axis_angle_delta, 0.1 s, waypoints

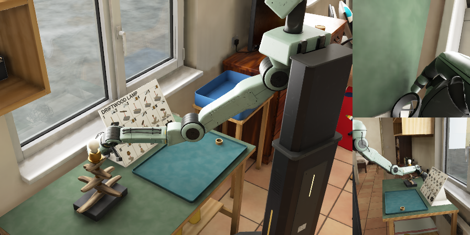R 611 545 35, 54 -47 -70, 44 87 -24, 47, tips 19 11 149, 20 102 150, 8 53 90, -14 49 79. Base. Camera -890 1048 1196, 72 -44 -53, -53 -85 0

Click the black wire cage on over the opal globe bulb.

position: -0.1 0.0 0.1; gripper: 4.0; thumb: 0.0 0.4 0.0; index: 0.0 -0.4 0.0; middle: 0.0 0.0 -0.1; ring: 0.0 0.0 0.0
base: 0.0 0.0 0.1
